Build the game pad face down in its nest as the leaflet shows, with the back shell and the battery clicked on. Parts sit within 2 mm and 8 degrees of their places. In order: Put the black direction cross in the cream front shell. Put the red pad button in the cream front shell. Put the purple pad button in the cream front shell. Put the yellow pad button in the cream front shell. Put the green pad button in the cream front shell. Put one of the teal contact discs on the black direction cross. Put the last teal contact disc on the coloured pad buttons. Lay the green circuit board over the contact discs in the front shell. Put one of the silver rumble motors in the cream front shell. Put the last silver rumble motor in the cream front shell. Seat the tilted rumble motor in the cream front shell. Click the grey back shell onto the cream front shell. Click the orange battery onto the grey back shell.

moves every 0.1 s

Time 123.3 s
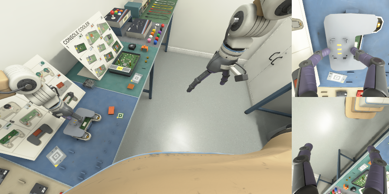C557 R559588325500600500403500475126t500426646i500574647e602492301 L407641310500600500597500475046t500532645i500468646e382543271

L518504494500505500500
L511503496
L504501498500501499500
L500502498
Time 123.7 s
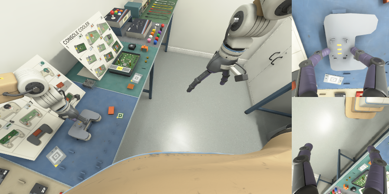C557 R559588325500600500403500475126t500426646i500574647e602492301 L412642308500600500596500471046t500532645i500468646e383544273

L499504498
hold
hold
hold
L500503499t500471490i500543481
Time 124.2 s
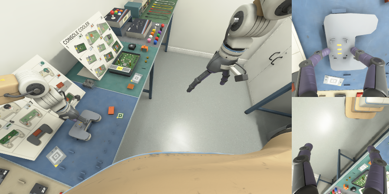C557 R559588325500600500403500475126t500426646i500574647e602492301 L411644308500600500596500471046t500532645i500468646e383545272

L500507499t500466486i500549475
L500511498t500465485i500550474
L500514498500500500500
L499514498
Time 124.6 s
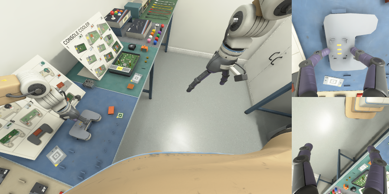C557 R558588325500600500403500475126t500426646i500574647e601493303 L411644309500600500596500471047t500531645i500468646e383546274

L499513498
L499509498
L499505498
L499501498
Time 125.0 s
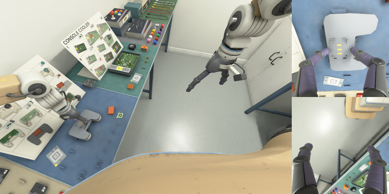C557 R558589325500600500403500475126t500426646i500574647e601493302 L411644309500600500596500471047t500531644i500468646e383546274

L499498498
hold
L500498498
hold
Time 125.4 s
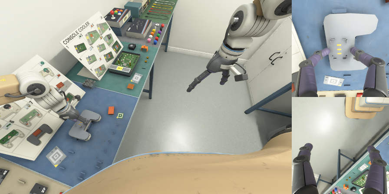C557 R559588325500600500403500475126t500426646i500574647e602492301 L411644308500600500596500471046t500531644i500468646e383545273

hold
L500500498
L500501498
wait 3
L500499499
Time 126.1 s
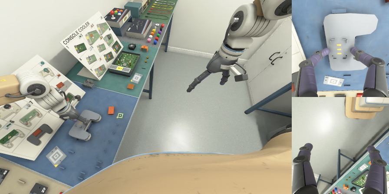C557 R559588325500600500403500475126t500426646i500574647e602492301 L411644309500600500596500471046t500531644i500468646e383545273

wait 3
Lt500467487i500549475
Lt500481495i500532489
Lt500502501i500505499
Lt500512502i500490501
Lt500514501i500487500
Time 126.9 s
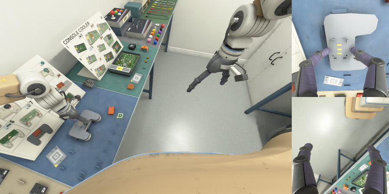C557 R559588325500600500403500475126t500426646i500574647e602492301 L411644309500600500596500471048t500533645i500468646e384545273

Lt500515501i500485501
Li500492500
Lt500501500i500499500
L500496498t500497500
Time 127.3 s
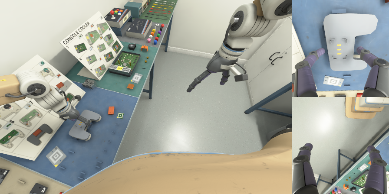C557 R559588325500600500403500475126t500426646i500574647e602492301 L412644309500600500596500471075t500547646i500455647e384545273

L500489498i500502500
L499486499
L499490499
hold
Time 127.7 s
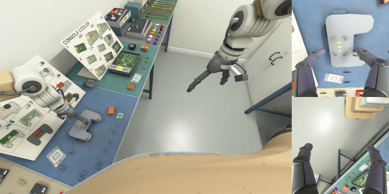C557 R559588325500600500403500475126t500426646i500574647e602492301 L411640308500600500596500470070t500544646i500457647e382543272

hold
L513497506500498500500t500497500i500503500
L527495515500495500500t500488500i500512500
L541495523500489500500i500512500
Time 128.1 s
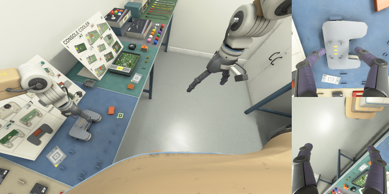C557 R559588325500600500403500475126t500426646i500574647e602492302 L417639312500600500597500474063t500540646i500460647e387543276

L548498528500484500500t500496499i500507499
L551500530501481500500t500483496i500525494
L549501529501481501500t500493499i500509499
L540507523501486500500t500483496i500522494
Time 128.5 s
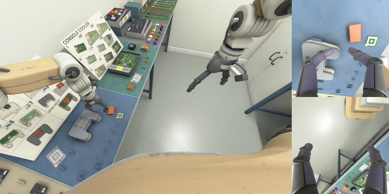C557 R559588325500600500403500475126t500426646i500574647e601492301 L438640325500600500600500500027t500524644i500480644e409546286

L529511516501492500500t500507502i500490503
L514507508501496500500
L504502501
Li500493501
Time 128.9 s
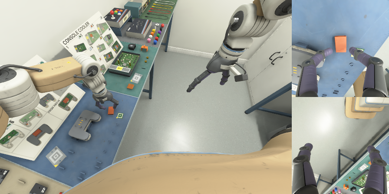C557 R558588324500600500403500475126t500426646i500574647e601492301 L446643329500600500600500508041t500530646i500472647e421549288

hold
hold
hold
hold
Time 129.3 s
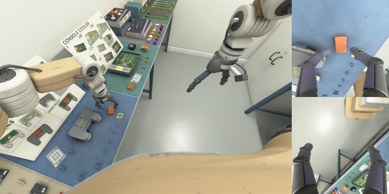C557 R558588325500600500403500475126t500426646i500574647e601492301 L446643329500600500600500508044t500531646i500470647e421549288

L498498498
hold
hold
L499499498
hold
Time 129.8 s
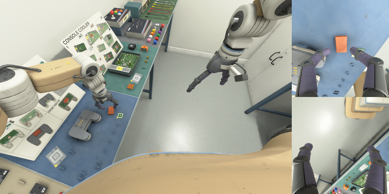C557 R558588325500600500403500475126t500426646i500574647e601492301 L445643330500600500600500508044t500531646i500470647e421549288

L500504498
L501514499
L501519499
L501515498
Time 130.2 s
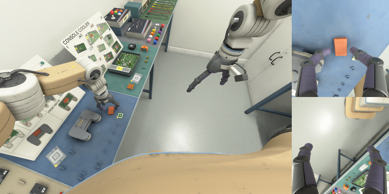C557 R558588325500600500403500475126t500426646i500574647e601492301 L446649330500600500600500508044t500531646i500470647e425553288

L500508498
L500503498
hold
hold
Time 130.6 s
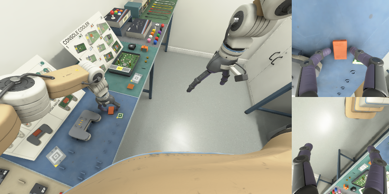C557 R558588325500600500403500475126t500426646i500574647e601492301 L446651330500600500600500508044t500531646i500470647e426554287

hold
Lt500495500i500505500
hold
Lt500495500i500505500
Lt500495500i500505500
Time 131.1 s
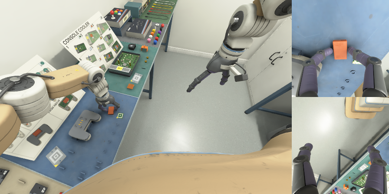C557 R558588325500600500403500475126t500426646i500574647e601492301 L446651330500600500600500508034t500525646i500475647e426554287

Lt500495500i500505500
Lt500495500i500505500
Lt500499500i500502500
Lt500490496i500516494
Lt500480491i500530486
Lt500474487i500538479
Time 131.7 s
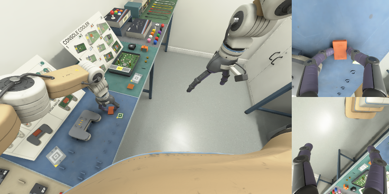C557 R558588325500600500403500475126t500426646i500574647e601492301 L446651330500600500600500508026t500521645i500478646e426554287

L499494497t500475488i500537480
L499485497t500475489i500538481
L492475494500503500500
L481468487500507500500
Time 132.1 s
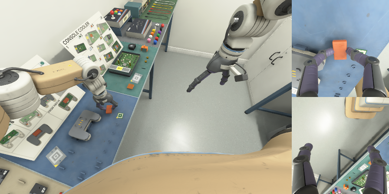C557 R558588324500600500403500475126t500426646i500574647e601492301 L444644328500600500600500505025t500520645i500478646e421551288

L467469479500512500500
L455481472499515500500
L449492468499516500500
L447497467499516500500
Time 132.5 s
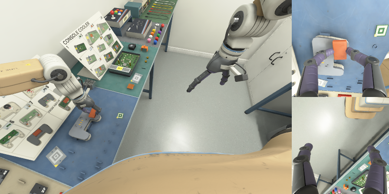C557 R558588324500600500403500475126t500426646i500574647e602492301 L425637317499600501598501483025t500520645i500478646e397543282

L452501470499514499500
L461504476499510499500
L474505483500505500500
L489502492
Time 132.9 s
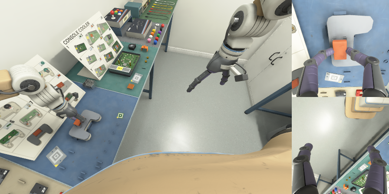C557 R559588325500600500403500475126t500426646i500574647e602493301 L411639309500600501596500471025t500520645i500478646e382542272

L498499498499500500500
L501498499
hold
L501500499t500468483i500547470
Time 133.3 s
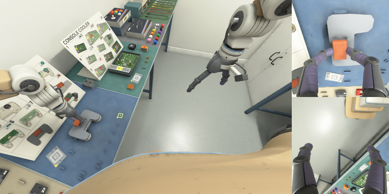C557 R559588325500600500403500475126t500426646i500574647e602493301 L411639309500600500596500471025t500520645i500478646e382542272

L501503499t500466481i500549467
L501505499
L500506499i500549467
L500507498
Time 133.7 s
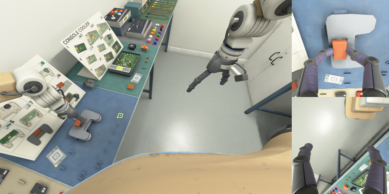C557 R559588325500600500403500475126t500426646i500574647e602492301 L411642309500600500596500471025t500520645i500479646e383544272

L500507498
L500506498
L500508498
L500508498
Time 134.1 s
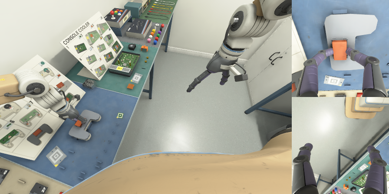C557 R558588325500600500403500475126t500426646i500574647e601493302 L411644309500600500596500471024t500519644i500478645e383545273

L500507498500501500500
L500504498
L499497498500500500500
L500495498
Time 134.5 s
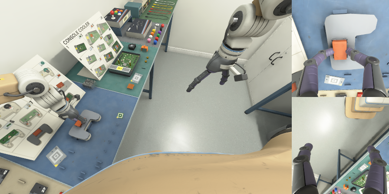C557 R558588325500600500403500475126t500426646i500574647e601493302 L411643309500600500595500470024t500520645i500479646e383545273

L500495498
hold
hold
hold
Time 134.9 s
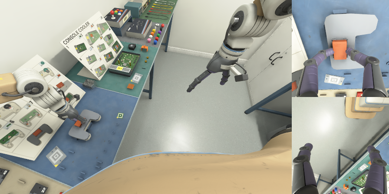C557 R559588325500600500403500475126t500426646i500574647e602492301 L411642309500600500595500470024t500520645i500479646e383544272

hold
L500500499
L500502499
hold
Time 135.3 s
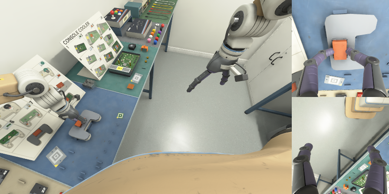C557 R559588325500600500403500475126t500426646i500574647e602492301 L411643309500600500595500470024t500520645i500479645e383545272

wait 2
Lt500473487i500540479
Lt500490497i500515496
Lt500501500i500499500
Lt500503500i500497500
Lt500505500i500496500
Lt500518500i500484500
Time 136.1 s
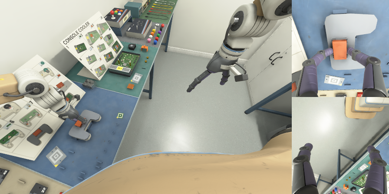C557 R559588325500600500403500475126t500426646i500574647e602493301 L411643309500600500595500470032t500523645i500475646e383545273

Lt500518501i500483500
Lt500513501i500487500
Li500495500
hold
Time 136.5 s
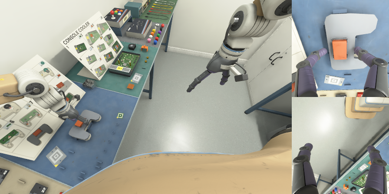C557 R559588325500600500403500475126t500426646i500574647e602492301 L411643309500600500595500470064t500541646i500460646e383545273

L500497499
L500488499
L502476498
L512463495
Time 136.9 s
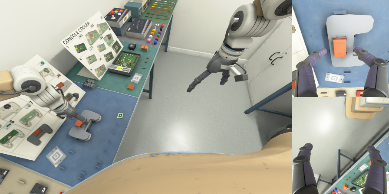C557 R559588325500600500403500475126t500426646i500574647e602492301 L411638309500600500595500470064t500541646i500460646e382542272

L524456492e505471507
L538458488e515464514
L548465484e524464518
L548472484e529471518
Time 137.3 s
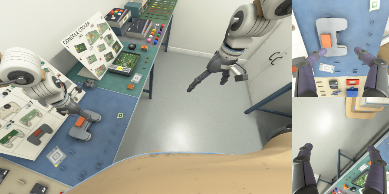C557 R559588325500600500403500475126t500426646i500574647e602492301 L426621304500600501595501470064t500541646i500460646e387528277

L540478486e525480514
L524486491
L508495496
hold
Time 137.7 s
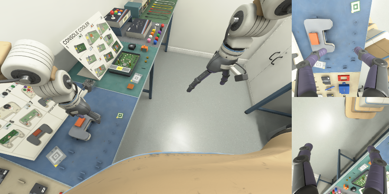C557 R558588325500600500403500475126t500426646i500574647e601492301 L437615301499600500595501470064t500541646i500460646e394522281

hold
hold
hold
L500499499
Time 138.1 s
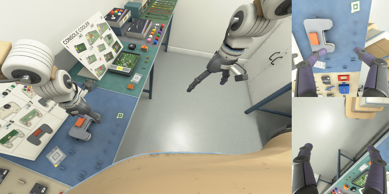C557 R559588325500600500403500475126t500426646i500574647e602492301 L437616301500600500595500470064t500541646i500460646e394522281

L500499499
hold
hold
hold
